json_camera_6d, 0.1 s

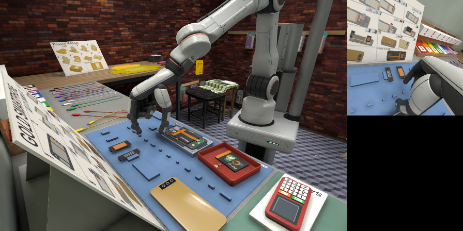R -76 42 605, 1 95 30, -100 0 5, 31, tips 21 30 176, 22 103 178, 9 62 106, -14 57 94, -30 55 85. Base. Camera 344, -1 -91 -41
{"arm": {"position": [-0.076, 0.042, 0.605], "rotation": [-0.047, 0.302, -0.952, -0.999, -0.004, 0.048], "gripper": 0.031, "thumb": [0.021, 0.030, 0.176], "index": [0.022, 0.103, 0.178], "middle": [0.009, 0.062, 0.106], "ring": [-0.014, 0.057, 0.094], "little": [-0.030, 0.055, 0.085]}, "base": [0.000, 0.000, 0.000]}

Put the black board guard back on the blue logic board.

{"arm": {"position": [-0.101, 0.044, 0.601], "rotation": [0.109, 0.292, -0.950, -0.994, 0.056, -0.097], "gripper": 0.032, "thumb": [0.022, 0.030, 0.176], "index": [0.022, 0.103, 0.178], "middle": [0.008, 0.062, 0.106], "ring": [-0.014, 0.057, 0.094], "little": [-0.030, 0.056, 0.084]}, "base": [0.000, 0.000, 0.000]}
